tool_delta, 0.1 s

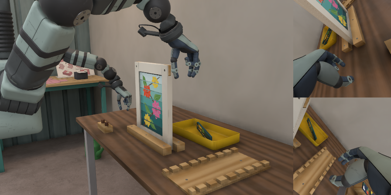R 106 91 736, 0 100 0, 87 0 49, 40, tips 13 13 104, 20 65 106, 5 66 105, -8 34 55. L -125 332 1288, -2 100 1, -86 -2 51, 18, tips 13 -18 105, 13 -61 105, 5 -36 63, -8 -34 56. Base. Camera 422, -1 21 98, 100 3 0

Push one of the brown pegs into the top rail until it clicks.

R500494497500500500501t500499500i500501500m500500501r500500500 L504503497500499500499t500499499i499500500m500500499r500500500 B451501500
